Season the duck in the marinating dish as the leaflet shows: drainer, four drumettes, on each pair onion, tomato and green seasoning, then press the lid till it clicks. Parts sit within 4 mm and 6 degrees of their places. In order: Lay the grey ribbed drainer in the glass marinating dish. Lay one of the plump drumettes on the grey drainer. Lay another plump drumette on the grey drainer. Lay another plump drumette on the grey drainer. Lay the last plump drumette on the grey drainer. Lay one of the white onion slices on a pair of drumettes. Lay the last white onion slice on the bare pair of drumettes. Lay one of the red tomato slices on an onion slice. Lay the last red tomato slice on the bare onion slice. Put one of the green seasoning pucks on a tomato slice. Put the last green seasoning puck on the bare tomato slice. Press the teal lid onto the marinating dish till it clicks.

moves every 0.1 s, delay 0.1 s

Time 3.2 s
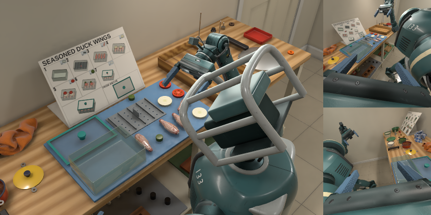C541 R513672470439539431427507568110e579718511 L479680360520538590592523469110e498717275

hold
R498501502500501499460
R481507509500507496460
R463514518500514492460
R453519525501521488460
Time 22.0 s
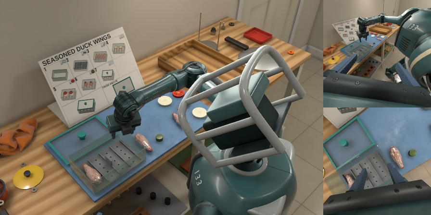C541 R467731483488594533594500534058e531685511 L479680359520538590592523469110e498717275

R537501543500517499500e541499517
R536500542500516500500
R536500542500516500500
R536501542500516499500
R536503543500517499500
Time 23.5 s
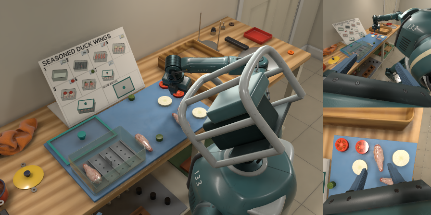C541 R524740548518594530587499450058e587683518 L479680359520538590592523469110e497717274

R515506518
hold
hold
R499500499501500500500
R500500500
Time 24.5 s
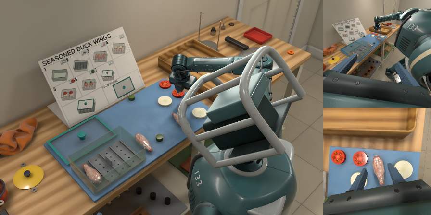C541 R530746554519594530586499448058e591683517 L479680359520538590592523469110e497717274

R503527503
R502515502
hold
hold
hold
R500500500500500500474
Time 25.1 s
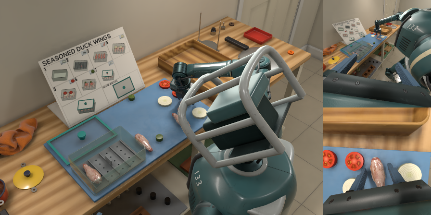C541 R531755556519594529585499447058e590685518 L479680359520538590592523469110e497717274

hold
hold
hold
hold
hold
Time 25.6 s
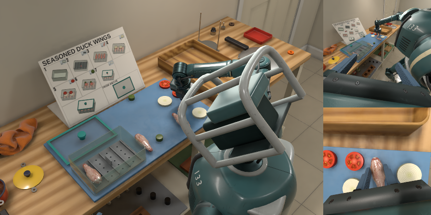C541 R531755556519594529585499447035e590685518 L479680359520538590592523469110e497717274

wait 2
R492487491
R485472483500498500500
R478461476500493500500
R476458474500488499500
R475456473500483499500
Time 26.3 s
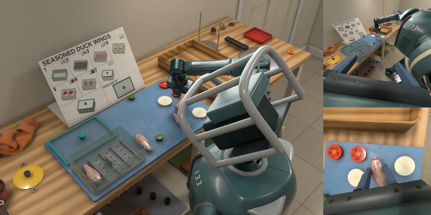C541 R526746550518594530587499451035e589684518 L479680359520538590592523469110e497717274

R475455474500481500500
R474456473500480500500e487493503
R473460472500481500500e482493504
R469472466500481500500e476495504 Le501500500
R465485461500480500500e470500504
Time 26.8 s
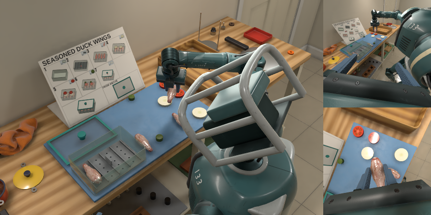C541 R512723536507594534598499482035e583681519 L479680359520538590592524469110e498717275

R461494458500480500500e465501503
R460499458500480500500e461501501
R461500458500481500500e460501499
R461500457500481500500e459501497
R461500457500481500500e459500495
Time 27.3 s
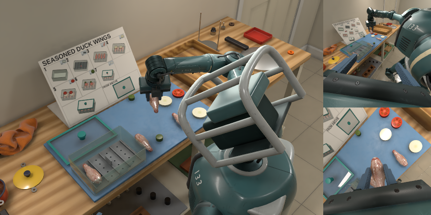C541 R492719515495594535598499517035e565682521 L479680359520538590592523469110e498717274

R460501456499480500500
R461501456499480500500
R462501457500481500500
R464506459500481500500
R467515464500482501500
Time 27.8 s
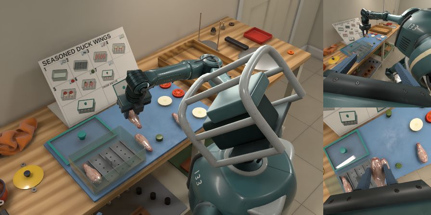C541 R472719493484594531587498550035e542682516 L479680359520538590592523469110e498717274

R479533478499487501500
R492547492499492500500
R500550500
R501541501
R500524500500500501500
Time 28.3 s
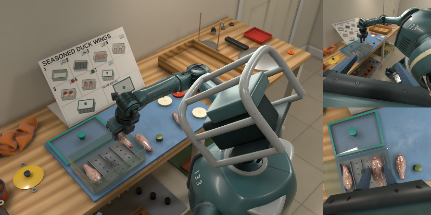C541 R463737483479594526574498567035e535690512 L479680359520539590592523469110e498717274

R500508500
hold
R501500500
hold
hold
R501507500
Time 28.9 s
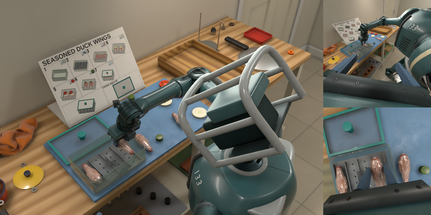C541 R463743483478594526574499567035e536693512 L479680359520538590592523469110e498717274

R501515501e501502500
R501520501
R500519501
R500515500
R500511500
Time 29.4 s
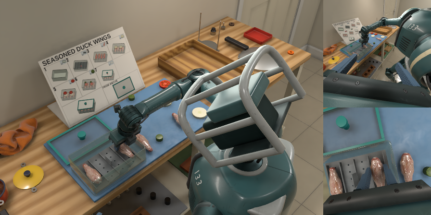C541 R463750483478594526574499567035e536695512 L479680359520538590592523469110e498717275

hold
R500502499
hold
hold
R500500500500500500509
hold
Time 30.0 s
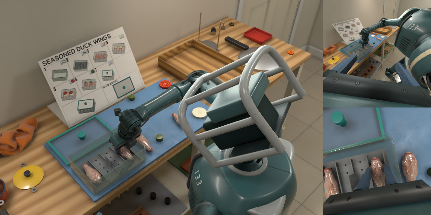C541 R463753483478594526574499567035e536696512 L479680359520538590592523469110e498717275

hold
hold
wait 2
R500492500
R500483500
R500470500
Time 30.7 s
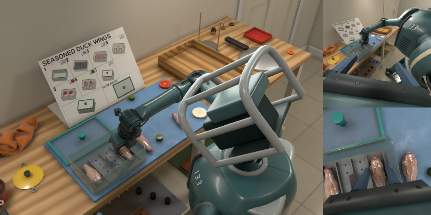C541 R463752483478594526574499567044e536696512 L479680359520538590592523469110e498717275

R501462501
R503453502499501499500
R508452504498501498515
R522462511497502497500
R537478519497502497500
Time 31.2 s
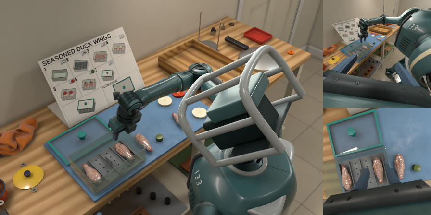C541 R464732483479594525575499566048e537688514 L479680359520538590592523469110e498717275

R547491525497502497500
R548498526497502498500
R549501526498502497500
R549501526498502497500
R549501526497502497500
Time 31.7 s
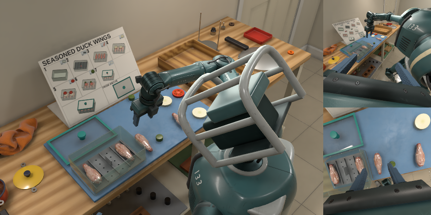C541 R487726495484596521577499564059e560685520 L479680359520538590592523469110e498717275

R549503526497502498500
R547510525497502498500
R546518524497502497500
R543526523497502497500
R539530521498502498500
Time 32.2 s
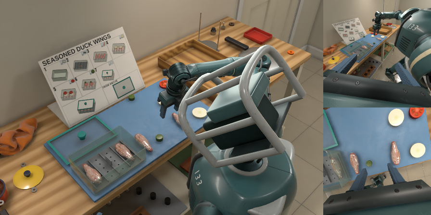C541 R512730508488598516579500561059e591681518 L479680359520538590592523469110e498717275

R534529518
R529525515499501499500e527494487
R517515509
R506505504
hold
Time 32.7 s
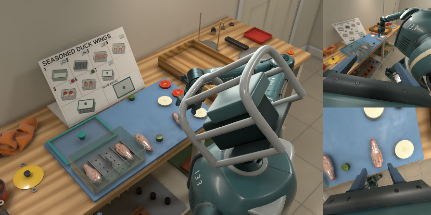C541 R528743516490599513581500559059e608678510 L479680359520538590592524469110e498717274

hold
R499514501
R498528501501499500500
R498532501
R499525501
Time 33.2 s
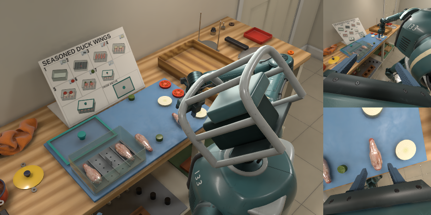C541 R528748517491599514580499559059e607678511 L479680359520538590592524469110e498717274

R500515501
hold
hold
hold
R500499500500500500474
hold
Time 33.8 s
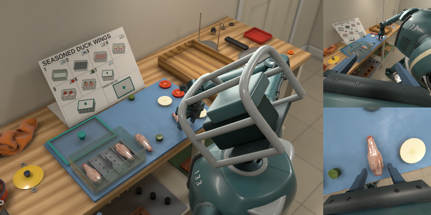C541 R528755517490599514580499560059e605679512 L479680359520538590592523469110e498717274

R500500500
hold
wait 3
R500500500500500500497
hold
hold
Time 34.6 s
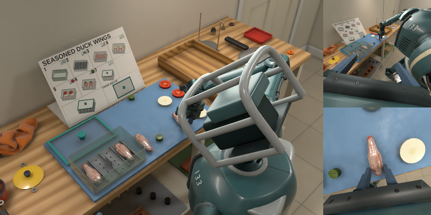C541 R528755517490599514580499560035e605679512 L479680359520538590592523469110e498717274

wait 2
R491488493
R481475484
R473466477500499500500
R469465474
R466466472500498500500
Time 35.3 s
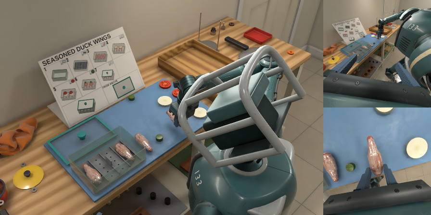C541 R519745510490599514580499560035e600680514 L479680359520538590592523469110e498717274

R464470470499498500500
R462475468499498500500e446505511
R460479467500498500500e442502508
R458484466500498500500
R458489465500498500500
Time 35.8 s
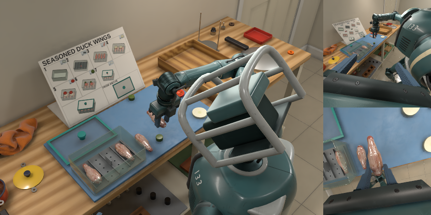C541 R500731494490599514578499563035e575684520 L479680359520538590592524469110e498717274

R458494464500498500500
R457497464
R456502464500498501500
R457506465500498501500
R459514466e452504478
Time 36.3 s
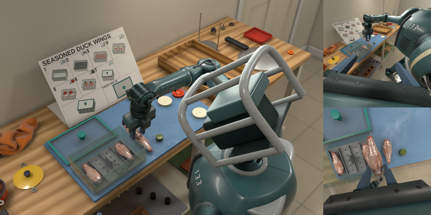C541 R477730476490598514576499565035e544686516 L479680359520538590592523469110e498717275

R462521468500499500500
R473528478
R484530488
R494522495
hold
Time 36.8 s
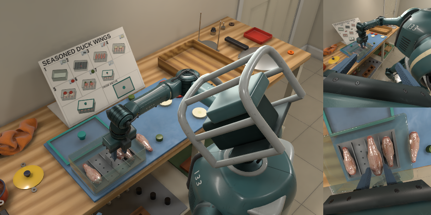C541 R463742464490599514575498566035e525690507 L479680359520539590592523469110e497717274

R500501500
hold
hold
hold
R501507500
R501515500
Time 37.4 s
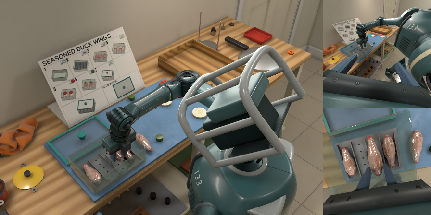C541 R463743464489598514575499566035e525692506 L479680359520538590592523469110e498717274

R501521500
R500521500500500501500
R500516500
R500511500
R500505500
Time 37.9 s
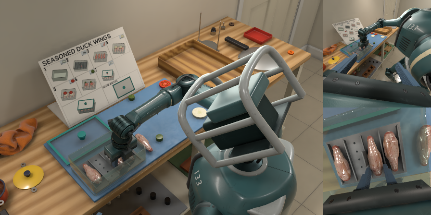C541 R463752464489598514575500566035e526696506 L479680359520538590592523469110e498717274

R500502500
hold
hold
R500500500500500500513
hold
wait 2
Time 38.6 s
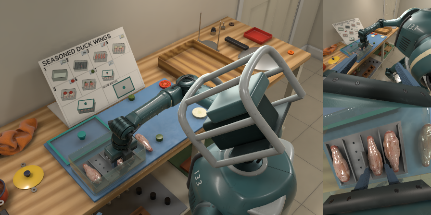C541 R463753464489598513575500566046e526697506 L479680359520538590592523469110e498717274

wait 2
R500493500
R500484500
R500471500
R500462500499500499511
R500454500498501499500
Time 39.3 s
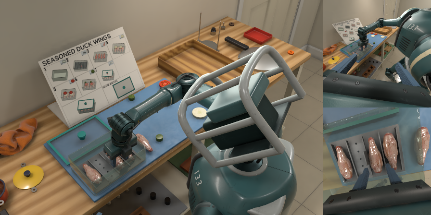C541 R463747464489598514575500566048e526694507 L479680359520538590592523469110e498717274

R501451501498502498500
R505454509498502497500
R510462520497502497500
R516479535497502497500
R519492545497502497500
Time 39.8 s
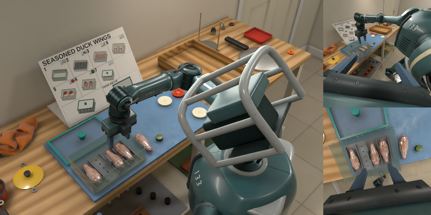C541 R465724468492599510576499564059e527684509 L479680359520538590592523469110e498717274

R521500549497502497500
R521502549497503497500e539498517
R521504548497503497500
R519510543497502498500
R512527528497502498500
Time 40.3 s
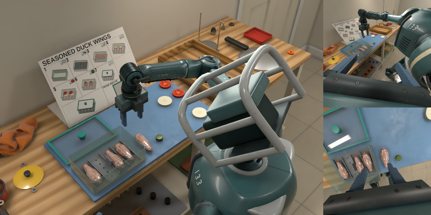C541 R476723492498600504579499561059e546683517 L479680359520538590592524469110e498717275

R506543512498502497500
R501547502499502498500
R500540500499501499500
R500524500
hold
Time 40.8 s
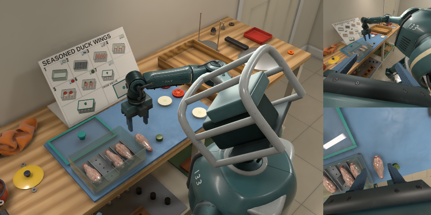C541 R479741499501600500581499559059e552690518 L479680359520538590592523469110e498717275

hold
hold
hold
R501514499
R501528499500501501500
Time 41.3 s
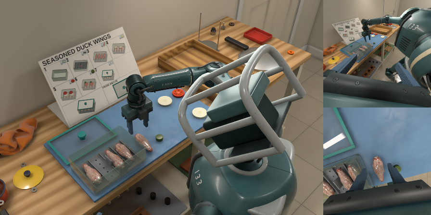C541 R479744499501600500581499559059e552691518 L479680359520538590592523469110e498717275

R501532499
R500524500
R500514500
hold
hold
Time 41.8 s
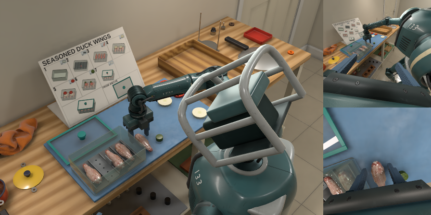C541 R480756499500600500581500558059e552695518 L479680359520538590592523469110e498717275

hold
R500500500500500500474
hold
hold
hold
hold
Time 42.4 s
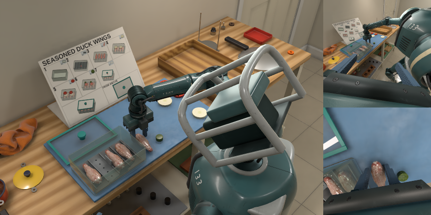C541 R480756499500600500581500558038e552695518 L479680359520538590592523469110e498717275

hold
hold
R500500500500500500497
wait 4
R500484500
R500468499
R499454499500499500500
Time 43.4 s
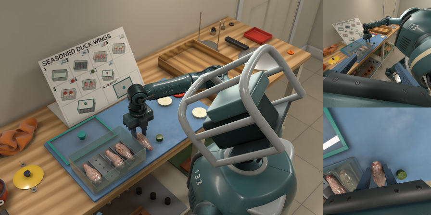C541 R480752499500600500581500558035e552694518 L479680359520538590592523469110e498717275

R499451498501498499500
R494451495501497500500e490480500
R487456488500497500500
R476471479500497499500
R466487470500497499500
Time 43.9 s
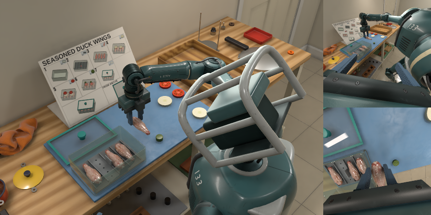C541 R476728496500600501579499561035e548686518 L479680359520538590592524469110e498717274

R460498466500497500500
R460501466500497500500
R461506467500497500500
R462514468
R466524471500498500500
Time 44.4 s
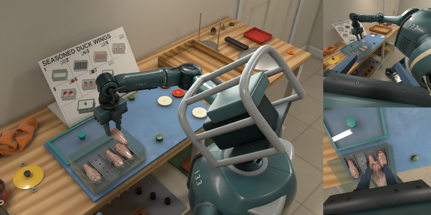C541 R456728479501600501576498565035e526685508 L479680359520538590592524469110e498717274

R471532475
R476533480
R481528484
R489517491
hold
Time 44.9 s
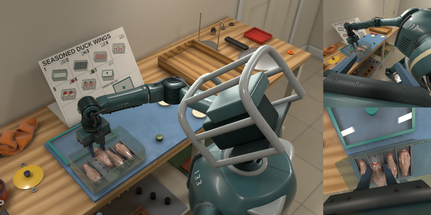C541 R443743468502600501575498566035e512690496 L479680359520539590592523469110e498717274

hold
hold
hold
hold
R500508501499500501500
R500516502
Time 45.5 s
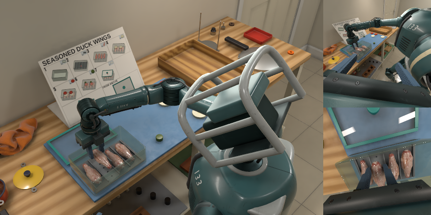C541 R442743468501600501575498566035e512691495 L479680359520538590592523469110e498717274

R501521502
R500520500
R500517500
R500511500
R500505500
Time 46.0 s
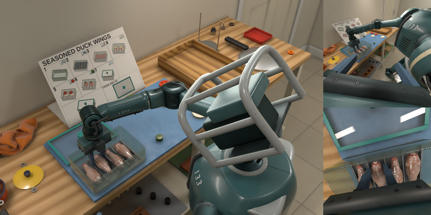C541 R442752468500600500575500566035e513695495 L479680359520538590592523469110e498717274

hold
hold
hold
R500500500500500500511
hold
hold
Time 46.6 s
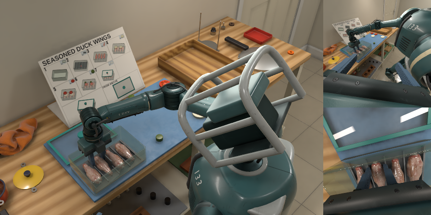C541 R442754468500600500575500566039e513696495 L479680359520538590592523469110e498717274

hold
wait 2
R500492500
R501482500
R502469501
R505461503501501501540
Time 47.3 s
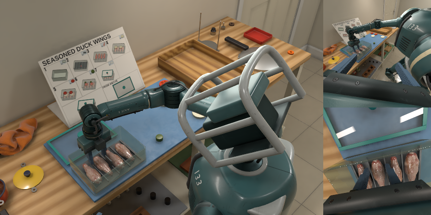C541 R443749468500600500575499566046e513695495 L479680359520538590592523469110e498717274

R515458510502503501540
R527463519502504502538
R538475527503505503500
R544489530504506503500
R547498531504507502500
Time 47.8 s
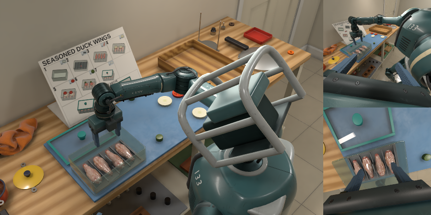C541 R455732477496600505579500562081e522687505 L479680359520538590592523469110e498717275

R548500532504507502500
R548501533504506502500
R548501533504506502500
R548501533505506502500
R547501532505506502500
